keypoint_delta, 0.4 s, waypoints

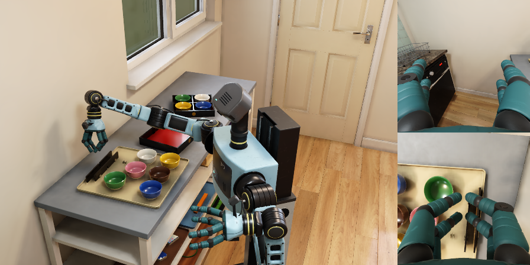R -445 941 1529, -1 94 -35, -97 8 23, 4, tips 19 -10 129, 19 10 129, -19 10 129, -19 -10 129. L -9 797 882, -100 7 2, 3 14 99, 112, tips 19 66 131, 19 -66 131, -19 -66 131, -19 66 131. Base. Camera 1928, 0 49 87, 100 0 0

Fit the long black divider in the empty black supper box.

R473556492509517578495514588t500496502i500504502m500504502r500496502 L500500500 B500500500
